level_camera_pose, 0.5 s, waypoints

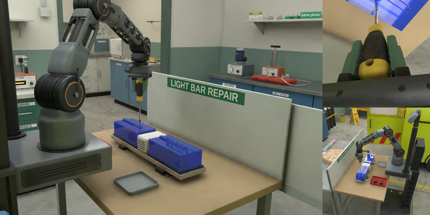R -90 245 1376, 0 100 0, -97 0 25, 33. Base. Camera 513, 0 23 97, 100 -2 0
R478561594500600500403500525033 B500500500

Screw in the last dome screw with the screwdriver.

R477561594500600501406500466016
